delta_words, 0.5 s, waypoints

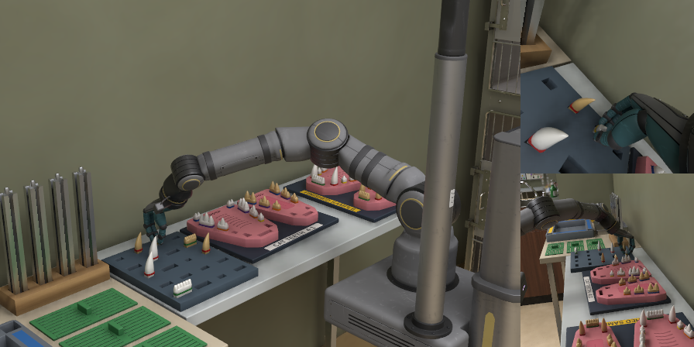R -241 767 1656, 0 100 1, -71 -1 71, 9, tips 13 26 105, 18 50 105, 4 47 106. Base. Camera 1605, 0 34 94, 100 0 0

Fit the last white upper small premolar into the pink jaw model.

R right 3 up 23 away 1 ccw 2 close 9t500507498i500496499m500499499 B500500500
